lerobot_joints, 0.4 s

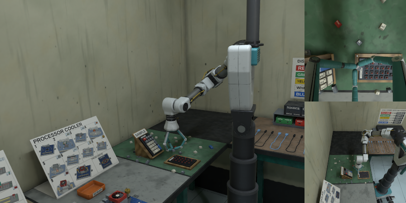R joints 52 48 -92 119 52 -77 -64, 416 -162 27, 0 0 -100, -76 65 0, 9, tips 0 -3 167, 14 7 167, -13 6 167. Torso joints 504. Base. Camera -156 1266 724, 42 -88 -24, -91 -42 -6
{"j1.pos": 51.9, "j2.pos": 48.3, "j3.pos": -91.8, "j4.pos": 119.1, "j5.pos": 52.1, "j6.pos": -77.0, "j7.pos": -63.9, "grip.pos": 5, "thumb_x.pos": 0.0, "thumb_y.pos": -2.9, "thumb_z.pos": 166.5, "index_x.pos": 14.0, "index_y.pos": 7.3, "index_z.pos": 167.5, "middle_x.pos": -13.2, "middle_y.pos": 6.4, "middle_z.pos": 167.3, "t1.pos": 504.4, "forward.pos": 0.0, "left.pos": 0.0, "turn_left.pos": 0.0}

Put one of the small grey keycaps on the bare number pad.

{"j1.pos": 54.8, "j2.pos": 43.6, "j3.pos": -98.1, "j4.pos": 120.2, "j5.pos": 50.7, "j6.pos": -76.7, "j7.pos": -82.7, "grip.pos": 3, "thumb_x.pos": 0.0, "thumb_y.pos": -3.5, "thumb_z.pos": 166.0, "index_x.pos": 11.0, "index_y.pos": 6.8, "index_z.pos": 166.4, "middle_x.pos": -10.8, "middle_y.pos": 6.4, "middle_z.pos": 166.2, "t1.pos": 504.6, "forward.pos": 0.0, "left.pos": 0.0, "turn_left.pos": 0.0}
